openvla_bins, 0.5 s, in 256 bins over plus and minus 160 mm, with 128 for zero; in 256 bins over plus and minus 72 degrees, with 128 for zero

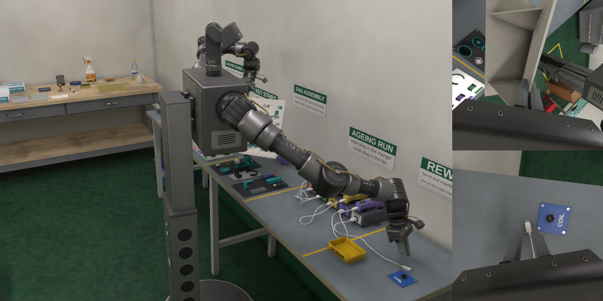R 654 382 1496, 26 96 14, -68 28 -68, 25. L 99 -254 2157, -18 98 -10, -32 -16 -93, 3. Base. Camera 1782, -1 -92 -38

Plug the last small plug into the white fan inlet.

132 142 131 128 128 128 48 128 128 128 128 128 128 1 128 128 128
